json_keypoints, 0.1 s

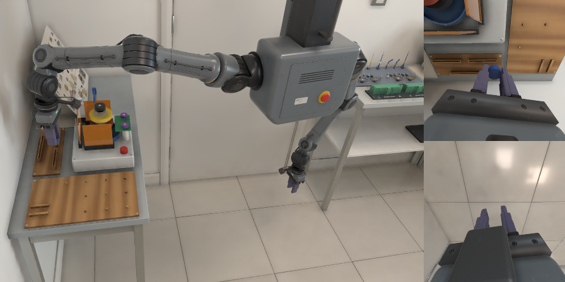R 168 -269 343, 0 0 -100, -100 0 0, 30. L 137 832 940, 0 0 -100, -93 36 0, 27. Base. Camera -1006 815 1777, 71 -35 -61, -39 -92 8
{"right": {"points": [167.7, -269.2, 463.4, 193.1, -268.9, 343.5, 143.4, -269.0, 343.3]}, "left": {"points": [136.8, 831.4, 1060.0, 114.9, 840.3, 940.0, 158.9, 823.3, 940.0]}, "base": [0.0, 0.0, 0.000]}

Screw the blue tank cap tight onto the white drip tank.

{"right": {"points": [167.9, -269.3, 463.4, 193.2, -269.0, 343.5, 143.5, -269.1, 343.3]}, "left": {"points": [190.0, 810.1, 1080.0, 180.4, 813.4, 960.0, 199.8, 807.6, 960.0]}, "base": [-0.2, 0.0, 0.000]}
